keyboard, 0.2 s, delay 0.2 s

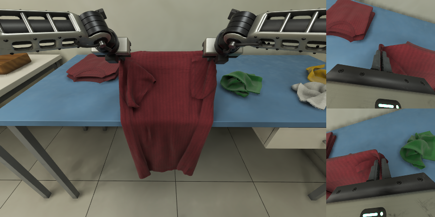R 184 192 557, 1 59 81, 100 0 -2, 8. L -160 191 564, 2 59 81, 100 0 -2, 4. Base. Head 0 38. Camera 1176, 0 62 79, 100 0 0

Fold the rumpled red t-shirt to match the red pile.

R> d1 f19 w20 x3 L> f19 w20 k1 x4
